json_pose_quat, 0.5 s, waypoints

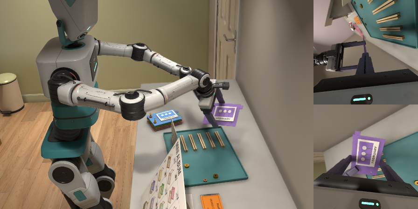R 672 -136 982, 37 37 -85, -38 -78 -50, 109. L 651 -83 988, 33 -91 -24, 38 36 -85, 1. Base. Camera 387 -1418 1761, 1 87 -49, 100 -5 -6
{"right": {"position": [0.672, -0.136, 0.982], "rotation": [0.234, -0.932, 0.240, -0.140], "gripper": 0.109}, "left": {"position": [0.651, -0.083, 0.988], "rotation": [0.255, 0.059, 0.785, -0.562], "gripper": 0.001}, "base": [0.000, 0.000, 0.000]}

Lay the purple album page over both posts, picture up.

{"right": {"gripper": 0.106}, "left": {"gripper": 0.026}}
